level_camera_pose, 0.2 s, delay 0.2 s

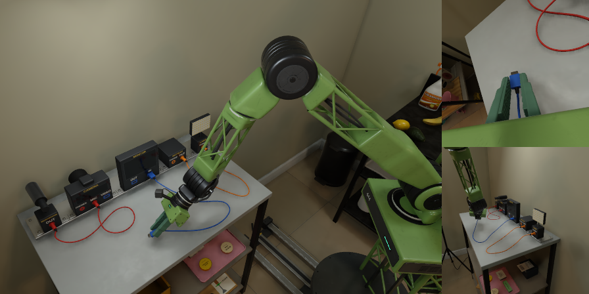R -155 962 662, -61 68 -40, -40 18 90, 19. Base. Camera 1000, 5 65 76, 100 -7 0
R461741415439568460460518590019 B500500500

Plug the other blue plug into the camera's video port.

R459739417449579466473523593000
